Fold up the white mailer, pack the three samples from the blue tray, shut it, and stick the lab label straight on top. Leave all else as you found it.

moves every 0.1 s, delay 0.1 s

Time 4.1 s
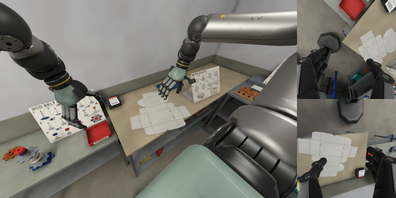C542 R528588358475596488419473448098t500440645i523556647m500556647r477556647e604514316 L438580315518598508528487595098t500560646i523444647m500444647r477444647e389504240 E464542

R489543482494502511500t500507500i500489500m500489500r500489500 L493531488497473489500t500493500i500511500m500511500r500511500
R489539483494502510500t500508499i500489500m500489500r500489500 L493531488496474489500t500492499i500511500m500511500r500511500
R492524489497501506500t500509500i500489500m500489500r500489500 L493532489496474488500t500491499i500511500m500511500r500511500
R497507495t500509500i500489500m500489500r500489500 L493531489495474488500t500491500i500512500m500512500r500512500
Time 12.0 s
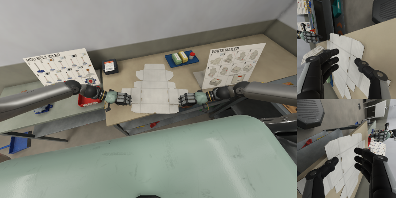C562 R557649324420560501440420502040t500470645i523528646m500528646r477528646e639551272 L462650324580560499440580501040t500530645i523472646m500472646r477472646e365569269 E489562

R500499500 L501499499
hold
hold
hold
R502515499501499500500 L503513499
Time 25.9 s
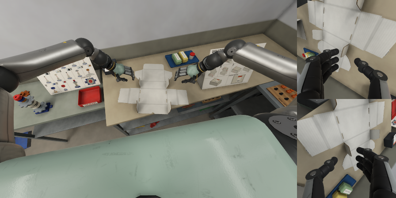C562 R555635363452586518417449522054t500464647i523541649m500536649r477541649e631560290 L463636365548586515415550484039t500529644i523472646m500472646r477472646e385554295 E489562

Rt500471496i500542481m500526496r500542481
Ri500520488r500520488
Rt500491497i500509493r500509493
hold
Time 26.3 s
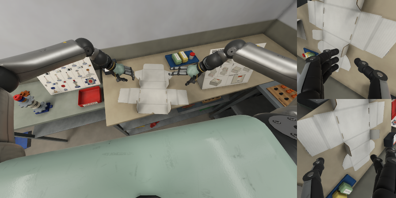C562 R555635363452586518417449522126t500428646i523599632m500573647r477599632e631560290 L463636365548586515415550484039t500529644i523472646m500472646r477472646e385555295 E489562

R500499498500500499500t500500499i500503497m500499500r500503497 Lt500502500i500497500m500497500r500497500
R502502496500499498500t500504500m500495500 Lt500506500i500494500m500494500r500494500
R504504493501498497500t500508500m500491500 Lt500509500i500491500m500491500r500491500
R506505492501498496500t500510500m500490500 Lt500509500i500492500m500492500r500492500
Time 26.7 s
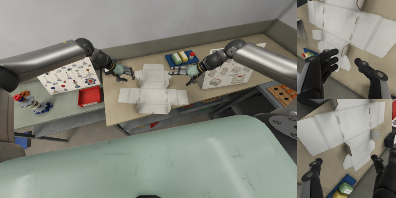C562 R556636362454587517415451521124t500428645i523602629m500570647r477602629e631560290 L463636365548586515415550484046t500532644i523469646m500469646r477469646e385555295 E489562

R507505493501498496500t500510499m500490499
R506506493501497496500t500508499m500490499
R506506492501497496500t500507500m500490500
R506505493501498496500t500506500m500489500
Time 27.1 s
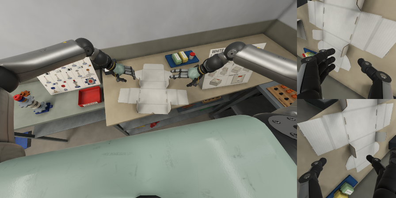C562 R559639359458589517412456517099t500439645i523602629m500556646r477602629e632560289 L463636365548586515415550484059t500539644i523463646m500463646r477463646e385554295 E489562

R506505493501498496500t500507500m500489500
R506506492501497496500t500508500m500488495
R506506492501497496500t500508500m500488491
R506505493501498497500t500508500m500489487
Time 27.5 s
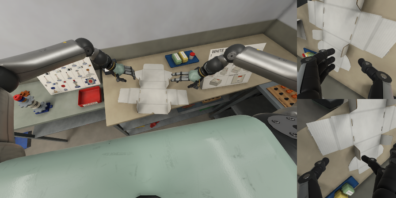C562 R562642356463591516409461513078t500447645i523602629m500542644r477602629e632559287 L463636365548586515415550484060t500540644i523462646m500462646r477462646e385555295 E489562

R506505493501498497500t500509497m500491488
R506505493501497496500t500509494m500497493
R506505493500497496500t500509491m500498497
R506505492500497496500t500509488
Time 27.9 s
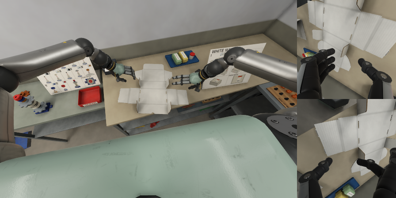C562 R565644354467593516406466509057t500457642i523602629m500532631r477602629e633559286 L463636365548586515415550484060t500540644i523462646m500462646r477462646e385555295 E489562

R506506492501498496500t500509489 L502500497500501501500
R506506493501498496500t500507498i500499501m500493498r500499501 L512503491499503508500
R506505493500497496500t500496504i500501500m500499500r500501500 L523507484498506514500
R507506493500497497500t500498500 L528508482498507517500
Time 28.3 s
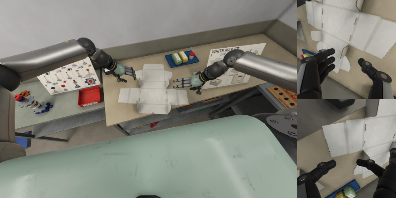C562 R568647352472595516405470506045t500467631i523602629m500530630r477602629e634559286 L465637363544589513413546485060t500540644i523462646m500462646r477462646e388554298 E489562

R506507493501497497500t500501497m500501501 L529509481498507518500
R506507493501498497500t500505498i500496503m500494498r500496503 L528508481498507518500
R505507494500498497500t500501498i500499501m500501500r500499501 L527509481497508517500
R503509495t500501498 L526512483496507516500
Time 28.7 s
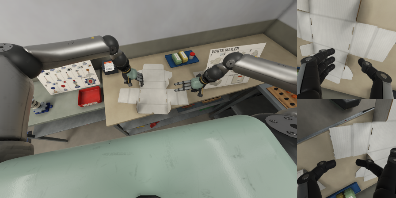C562 R571650349475596515403475501043t500467631i523602629m500528630r477602629e633559284 L476641356521597506403522494060t500540644i523462646m500462646r477462646e404550308 E489562

R502511497500499498500 L525517485497506514500e558496514
R502513498 L523528489498504509500e551502510
R501514498 L520538494499502505500e542514504
R500514499 L514539497e529525501
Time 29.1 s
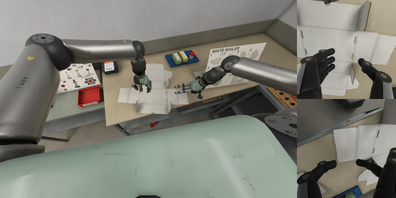C562 R572655348478596514403478500044t500468629i523602629m500530630r477602629e633560285 L487649350502600501400502503060t500540644i523462646m500462646r477462646e428548314 E489562

R500514499 L508537498500501500500e520527499
R501514498 L503533498e512526497
R501513499 L500525499e508521497
R500508499 L500514498
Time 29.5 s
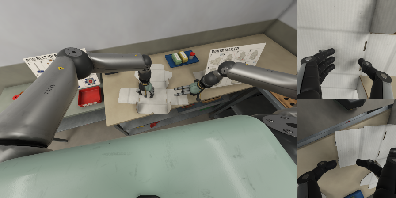C562 R573663348478596514403478500044t500468629i523602629m500530630r477602629e632563286 L492668349500600499400500504060t500540644i523462646m500462646r477462646e437561313 E489562

R500502499
Lt500500501
Li500498501m500498501r500498501
Lt500499501
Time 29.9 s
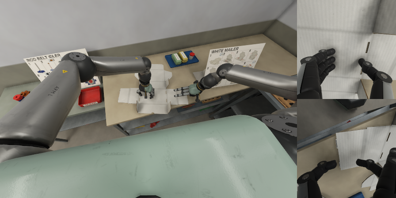C562 R573665348478596514403478500044t500468629i523602629m500530630r477602629e632564287 L492669350500600500400500504059t500540644i523463646m500463646r477463646e438562314 E489562

hold
Lt500499501
Lm500497501r500497501
Li500497501
R500499501
hold
Li500497501m500497501
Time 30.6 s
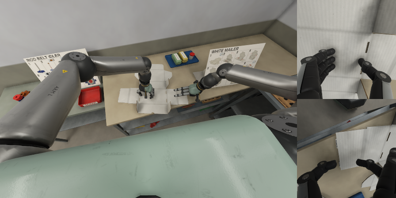C562 R574665349478596514403478500044t500468629i523602629m500530630r477602629e632564287 L492668350500600500400500504059t500539645i523463646m500463647r477463647e438561314 E489562

Lr500497500
hold
R499504499
R498513498 Lm500496500r500497500
R497518498 Li500496501
R495515498 Lr500499500
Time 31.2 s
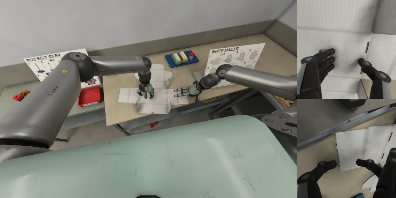C562 R573668348478596514403478499044t500468629i523602629m500530630r477602629e631566288 L492668350500600500400500504059t500539645i523463646m500463646r477460647e438561314 E489562

R493509499
R492503500 L499507498m500497501
R492499500 Lm500498501r500500501
R494494499500500499500 Li500495501m500499501
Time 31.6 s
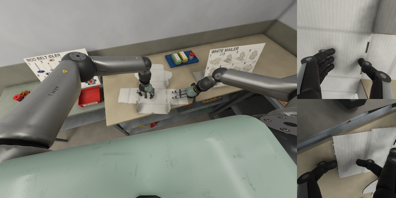C562 R571672348478597514402478500044t500468629i523602629m500530630r477602629e630568289 L492668350500600500400500504062t500540645i523463646m500460647r477460647e438562314 E489562

R494489500500500497500 Lr500501500
R493484500500501496500 Lr500501500
R489481500500501495500t500503499
R484478501500501493500 Lm500500501
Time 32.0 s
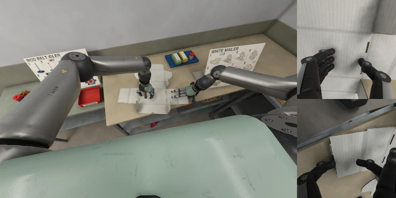C562 R569667348483598514401483501048t500464630i523602629m500530630r477602629e628567291 L492668350500600500400500504061t500540645i523463647m500461647r477461647e437561314 E489562

R478477501500500495500t500506498 Lr500502500
R471478501500500500500t500507498
R465480500500499506500t500509498 Li500494501
R460481500500498512500t500511498 Lt500499500m500499500
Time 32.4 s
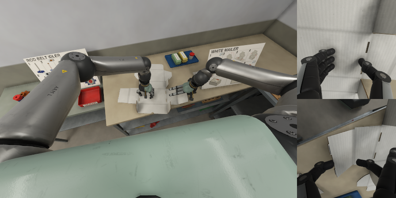C562 R562657349489598515401488502051t500461629i523602629m500530630r477602629e625568297 L491668350500600500400500504061t500541645i523463647m500462647r477462647e437562314 E489562

R459484499500497516500t500512499
R463486499500497517500t500508500
R464483499501498518500t500505501 Lt500499500
R466483499501498517500t500498501 Lm500501500
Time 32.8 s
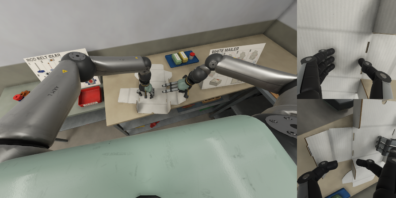C562 R547651349470594514405470498040t500472627i523602629m500530630r477602629e626568296 L492668350500600500400500504061t500540645i523462647m500461647r477462647e438561314 E489562

R482484499500499511500t500495501
R512486499500500502500t500495501
R531484499500500496500
R535480499500501492500
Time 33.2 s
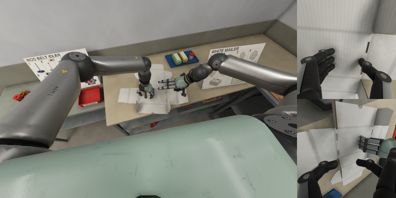C562 R541644348456589514410456496042t500470628i523602629m500530630r477602629e628566293 L492668350501600500400501504061t500540645i523462647m500461647r477462647e438561314 E489562

R528474499499501491500
R520467500499501490500 Lt500498500m500501500
R512471500500501492500
R505486500500501496500
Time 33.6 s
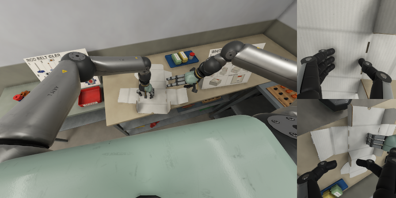C562 R554631348469594515405469498044t500469629i523602629m500530630r477602629e631559291 L492668350501600500400501504061t500540645i523462647m500461647r477462647e437561314 E489562

hold
R499500500
Lm500502501
hold
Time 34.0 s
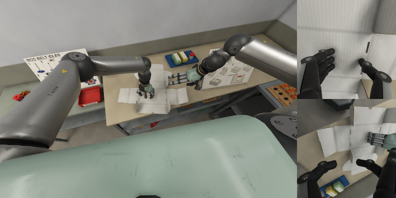C562 R555629348471594515404470499044t500469629i523602629m500530630r477602629e631559291 L492668350501600500400501504061t500540645i523462647m500461647r477462647e437561314 E489562

hold
Lt500497501
Lm500502500
R499500499
Lt500497500
hold
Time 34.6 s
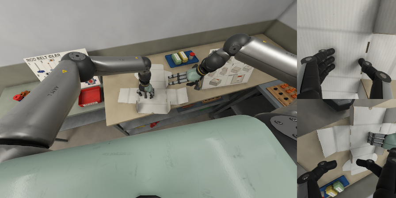C562 R555630348471594515404470499044t500469629i523602629m500530630r477602629e631559291 L492668350500600500400500504061t500540645i523462647m500461647r477462647e438561314 E489562

R499500500 Lr500499500
hold
R500503500 Lm500503500
R509519499500500501500
R519536499500499502500
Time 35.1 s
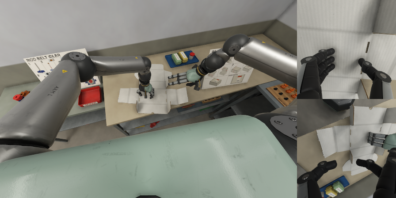C562 R557633348470594514405470499044t500469629i523602629m500530630r477602629e631559290 L492668350500600500400500504061t500540645i523462647m500461647r477462647e438561314 E489562

R524545499500499503500 L500507498t500497500i500495500
R523544499500500503500
R523544499500500503500
R520543499501500504500 Lm500503500
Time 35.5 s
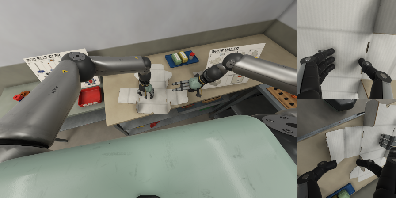C562 R567653348466593513406466498044t500469629i523602629m500530630r477602629e634560284 L492668350500600500400500504061t500540645i523461646m500462646r477462646e437561314 E489562

R513540499501499508500e501504496 Lt500496500
R503532499501499511500 Li500497501
R491521500501499511500
R481512498500499510500
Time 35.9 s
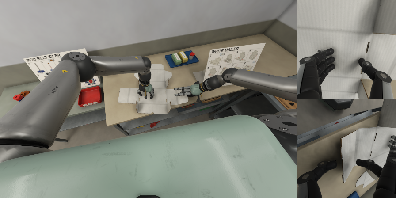C562 R570666348455588514411455496044t500469629i523602629m500530630r477602629e634562283 L492668350500600500400500504061t500540645i523460646m500462646r477462646e437561314 E489562

R474503500500499508500 Li500498501
R472494500500499505500
R475480499500499504500 Lr500499500
R481465500501500504500 Lt500495500i500499501
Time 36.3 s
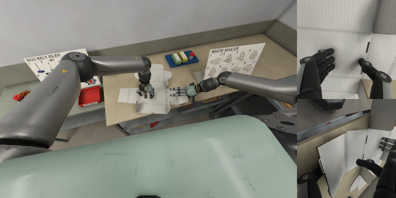C562 R558664348445583513416445495044t500468629i523602629m500530630r477602629e632566285 L492668350500600500400500504061t500540645i523460646m500462646r477462646e438561314 E489562

R481459500501500504500t500499500
R476460500500499503500
R470467500499499503500 Li500500501r500498500
R464472501500499503500t500501500
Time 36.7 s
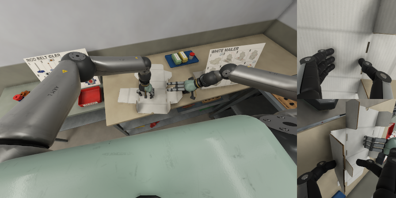C562 R549649348442580513419442494046t500467629i523602629m500530630r477602629e633562284 L492668350500600500400500504061t500540645i523460646m500462646r477462646e437561314 E489562

R460480500
R464485500500500501500 Li500501501r500501500
R493490500500501495500t500502500
R524493500500502488500
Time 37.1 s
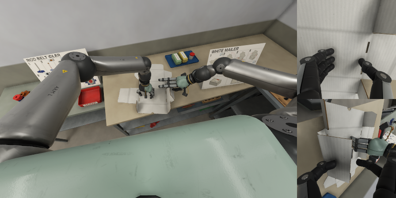C562 R537641348442581513418443494045t500467629i523602629m500530630r477602629e630564289 L492668350500600499400500504061t500540645i523460647m500462646r477461646e438561314 E489562

R537491499499502484500 Lm500503501
R533486499499502483500 Lt500494500i500502501
R527477500500502484500
R521471500500502485500
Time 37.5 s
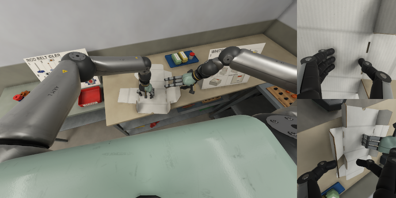C562 R551635348463592515407463497044t500468629i523602629m500530630r477602629e631559290 L492668350501600500400501504059t500540645i523461647m500463647r477462646e437561314 E489562

R512480500499501490500t500499500
Lm500501500
hold
R499500500500500500500 Li500502500
